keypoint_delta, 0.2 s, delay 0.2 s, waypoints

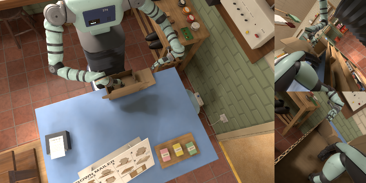R -46 1152 462, 4 99 -10, 96 -1 27, 44, tips 13 11 104, 17 67 105, 3 68 105. L 234 1164 633, -38 89 -25, 75 45 48, 69, tips 13 1 104, 18 -80 106, 4 -80 105. Base. Camera 2031, 8 93 35, 100 -8 0

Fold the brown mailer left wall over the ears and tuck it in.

R501512502505500501496500499t500500500i500499500m500500500 L493553499471493483487479492t499501500i500500500m500500500 B500501500
